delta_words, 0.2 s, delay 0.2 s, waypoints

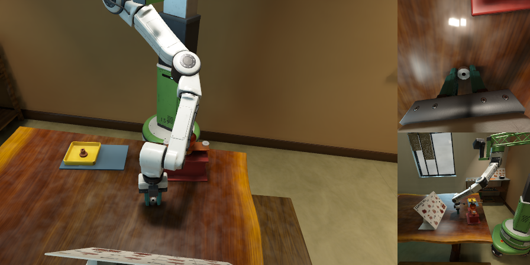R -82 785 588, 0 100 0, 99 0 16, 30. Base. Camera 800, 7 61 79, 99 -11 0

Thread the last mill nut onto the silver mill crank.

R up 6 tipaway 0 close 7 B500500500
